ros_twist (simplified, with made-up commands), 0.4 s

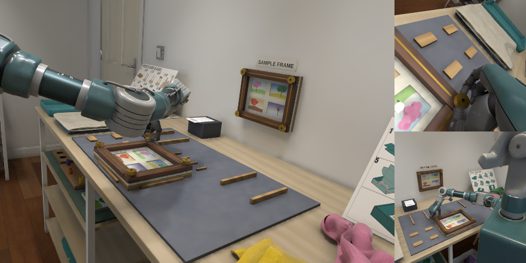R 600 -232 849, 0 1 -100, 18 98 1, 10, tips 17 29 106, 18 64 108, 6 44 66, -10 42 58, -22 41 53. Base. Camera -231 -837 1188, 86 43 -27, 47 -88 10

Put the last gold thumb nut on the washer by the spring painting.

twist: {linear: {x: 0.000, y: 0.001, z: 0.000}, angular: {x: 0.00, y: 0.00, z: 0.00}}
gripper: {position: 0.006}
thumb: {thumb_x: 0.002, thumb_y: 0.003, thumb_z: -0.001}
index: {index_x: 0.000, index_y: 0.000, index_z: 0.000}
middle: {middle_x: 0.000, middle_y: 0.003, middle_z: -0.005}
ring: {ring_x: 0.000, ring_y: 0.000, ring_z: 0.000}
little: {little_x: 0.000, little_y: 0.000, little_z: 0.000}
cmd_vel: {linear: {x: 0.000, y: 0.000}, angular: {z: 0.000}}
